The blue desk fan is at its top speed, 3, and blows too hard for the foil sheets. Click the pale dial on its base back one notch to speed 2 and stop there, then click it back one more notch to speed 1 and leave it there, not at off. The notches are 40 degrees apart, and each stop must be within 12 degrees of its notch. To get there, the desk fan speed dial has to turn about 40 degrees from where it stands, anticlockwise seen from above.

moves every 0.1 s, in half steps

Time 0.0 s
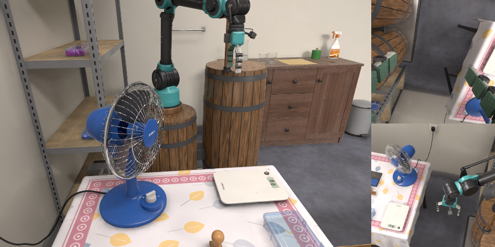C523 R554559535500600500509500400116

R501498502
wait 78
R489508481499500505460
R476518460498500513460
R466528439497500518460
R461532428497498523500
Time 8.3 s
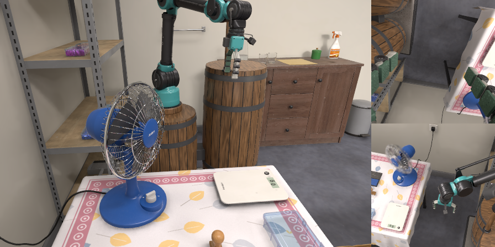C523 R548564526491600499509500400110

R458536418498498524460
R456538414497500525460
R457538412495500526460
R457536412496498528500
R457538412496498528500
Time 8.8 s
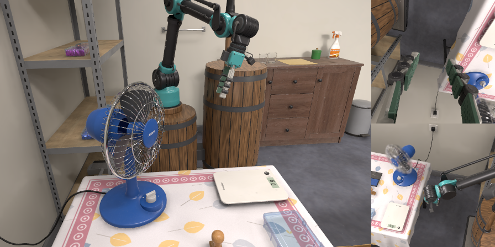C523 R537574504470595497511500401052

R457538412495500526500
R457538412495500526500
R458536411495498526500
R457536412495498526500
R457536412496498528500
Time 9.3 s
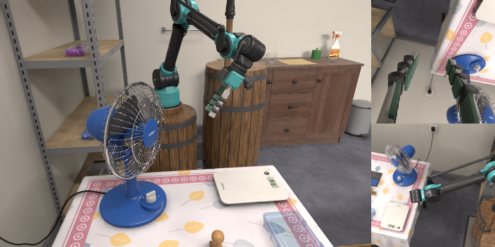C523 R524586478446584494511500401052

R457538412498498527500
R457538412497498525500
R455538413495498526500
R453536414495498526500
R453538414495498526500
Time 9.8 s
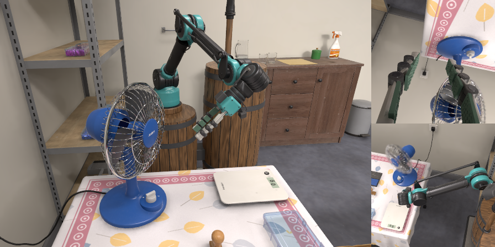C523 R512596454428569491512500401052

R452538415495498526500
R450538416495498526500
R448538417495498526500
R445538419496498528500
R444538422497498525500
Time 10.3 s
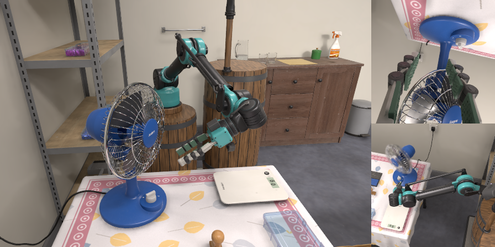C523 R499606434415552489513500401052

R448536429496498521500
R451530438497498518500
R461524454
R472516468
R485508483
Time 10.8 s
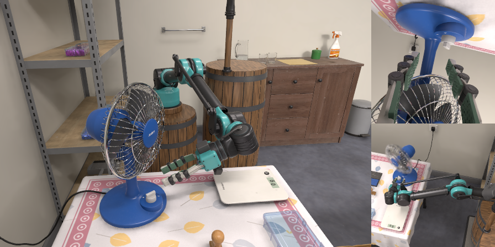C523 R487615419409541488513500401052

hold
R501496502
hold
hold
hold
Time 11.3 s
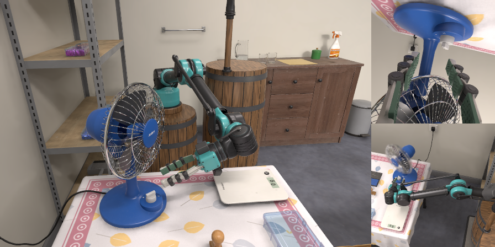C523 R487615418409541488514500401052

R501496502
R502494503
hold
hold
hold
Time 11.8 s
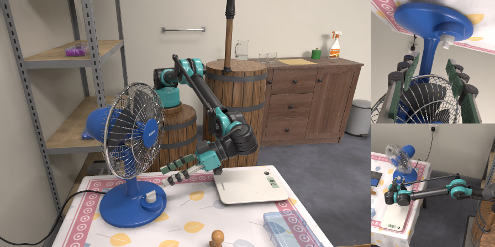C523 R487615418410541488514500401052

hold
hold
hold
hold
hold
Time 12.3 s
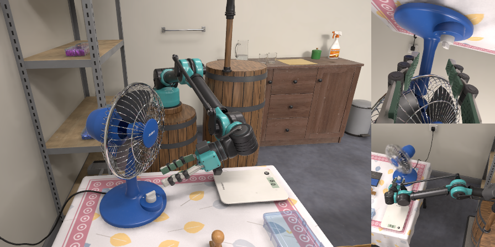C523 R487615418410541488514500401052

hold
hold
hold
hold
hold
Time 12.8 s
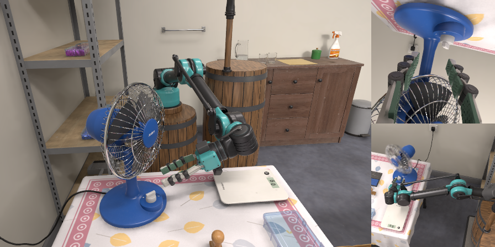C523 R487615418410541488514500401052

hold
hold
hold
hold
hold
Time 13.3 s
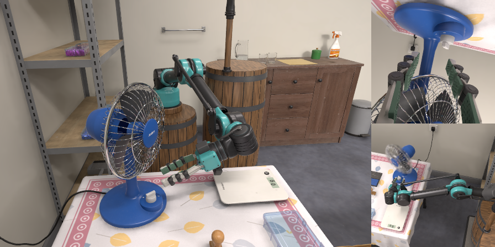C523 R487615418410541488514500401052

hold
hold
hold
hold
hold
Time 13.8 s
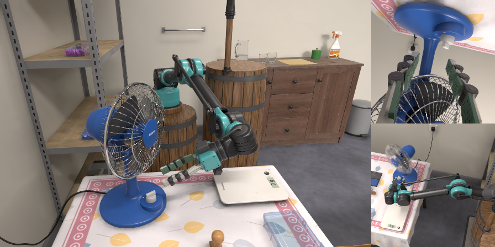C523 R487615418410541488514500401052

hold
hold
hold
hold
hold
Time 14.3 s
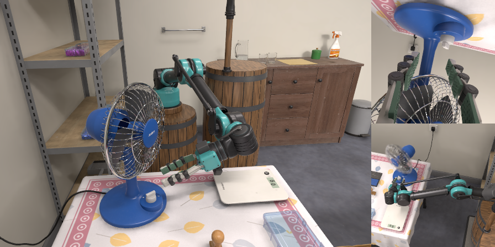C523 R487615418410541488514500401052

hold
hold
hold
hold
hold
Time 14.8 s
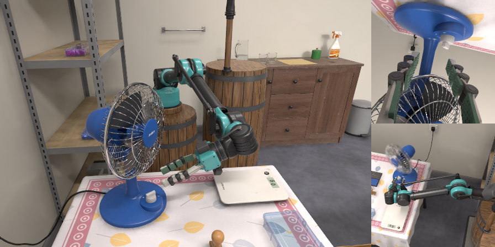C523 R487615418410541488514500401052

hold
hold
hold
hold
hold
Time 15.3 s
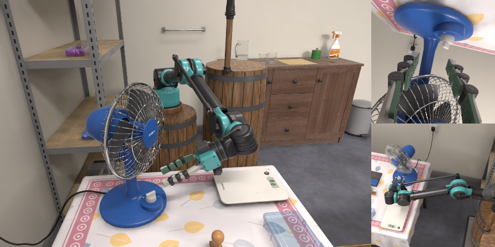C523 R487615418410541488514500401052

hold
hold
hold
hold
hold
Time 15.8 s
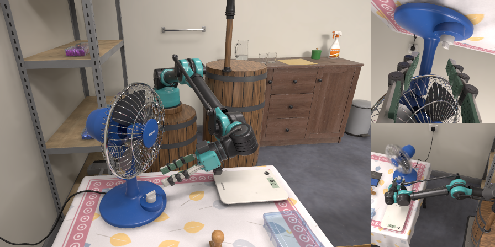C523 R487615418410541488514500401052

hold
hold
hold
hold
hold
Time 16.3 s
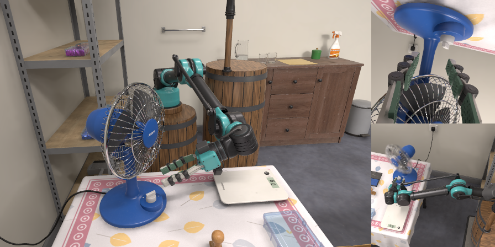C523 R487615418410541488514500401052

hold
hold
hold
hold
hold
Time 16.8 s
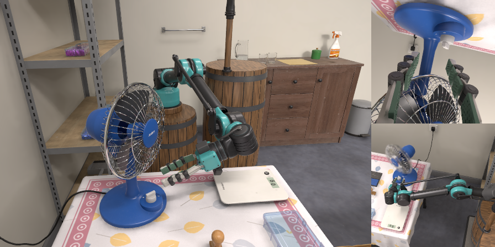C523 R487615418410541488514500401052

hold
hold
hold
hold
hold
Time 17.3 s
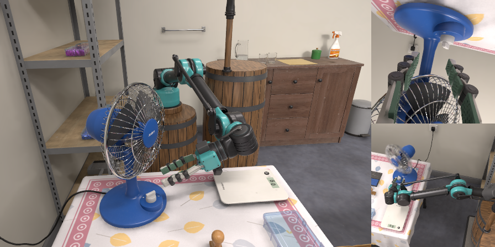C523 R487615418410541488514500401052

hold
hold
hold
hold
hold
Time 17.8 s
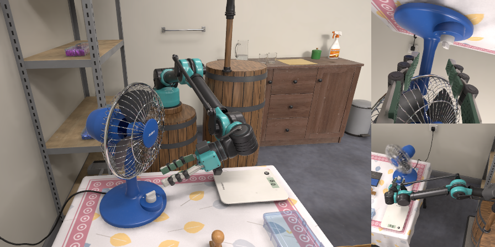C523 R487615418410541488514500401052

hold
hold
hold
hold
hold
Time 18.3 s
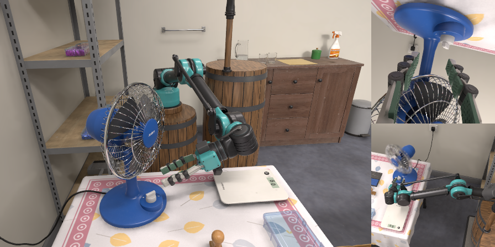C523 R487615418410541488514500401052

hold
hold
hold
hold
hold
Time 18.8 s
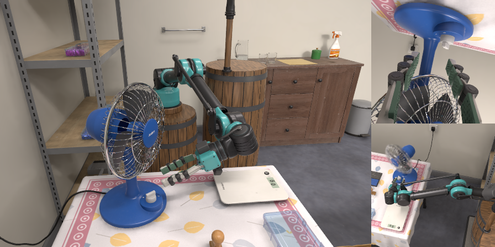C523 R487615418410541488514500401052

hold
hold
hold
hold
hold
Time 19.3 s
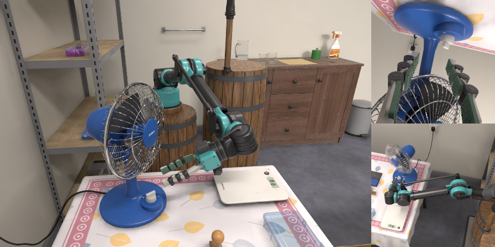C523 R487615418410541488514500401052

hold
hold
hold
hold
R496512489
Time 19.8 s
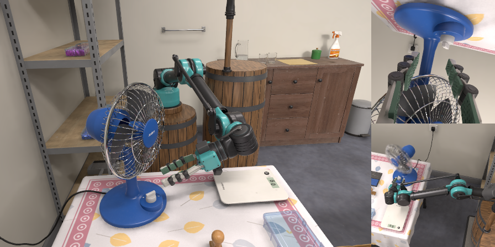C523 R487615418410541487514500401052

R491526477500498500500
R479534473500496500500
R471536475
R464530482500498500500
R465520488
